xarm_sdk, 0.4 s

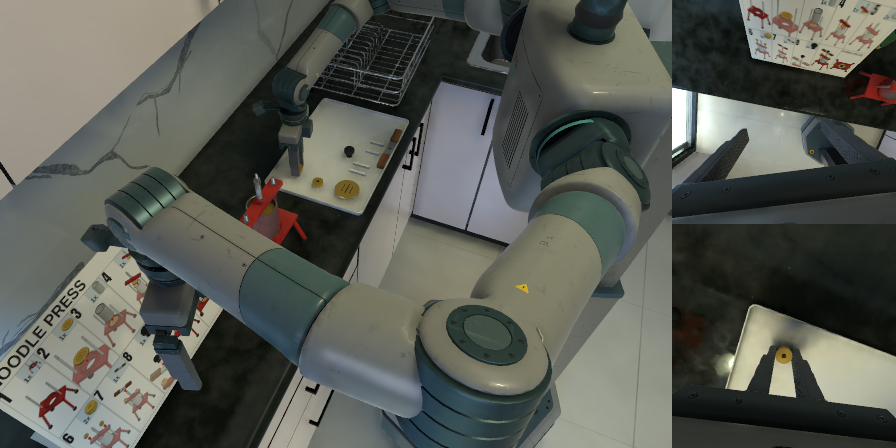R 558 -275 883, 0 0 -100, -14 -99 0, 28. L 600 412 1230, 0 0 -100, 0 -100 0, 128. Camera 397 749 1891, 3 -64 -77, -100 -6 0
right.set_servo_cartesian([558.1, -275.3, 882.5, 179.9, 0.0, -7.9])
right.set_gripper_position(187)
left.set_servo_cartesian([599.8, 411.6, 1230.3, -180.0, 0.1, 0.0])
left.set_gripper_position(850)

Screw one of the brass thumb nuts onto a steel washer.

right.set_servo_cartesian([560.6, -246.6, 966.9, 179.9, 0.0, -1.0])
right.set_gripper_position(162)
left.set_servo_cartesian([599.4, 411.5, 1230.6, -180.0, 0.1, 0.0])
